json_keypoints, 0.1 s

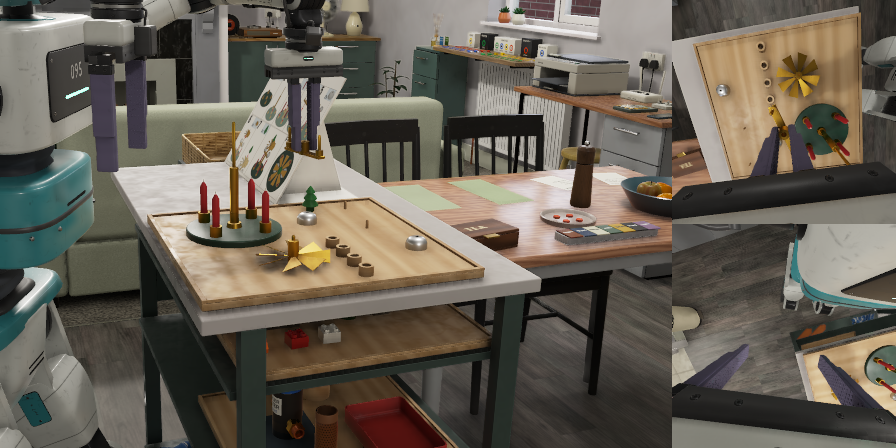R 260 -160 1124, 0 0 -100, 0 100 0, 128. L 464 254 1056, 2 1 -100, -92 -40 -2, 18. Camera 568 -1217 1357, -3 96 -29, 100 4 3
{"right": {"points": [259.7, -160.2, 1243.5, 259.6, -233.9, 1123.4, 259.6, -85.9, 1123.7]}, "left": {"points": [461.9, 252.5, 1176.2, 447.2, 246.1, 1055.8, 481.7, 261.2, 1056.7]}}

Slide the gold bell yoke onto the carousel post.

{"right": {"points": [259.3, -160.0, 1243.5, 259.3, -233.9, 1123.4, 259.4, -85.9, 1123.6]}, "left": {"points": [415.8, 261.7, 1202.2, 400.5, 257.9, 1082.1, 432.3, 266.7, 1082.3]}}
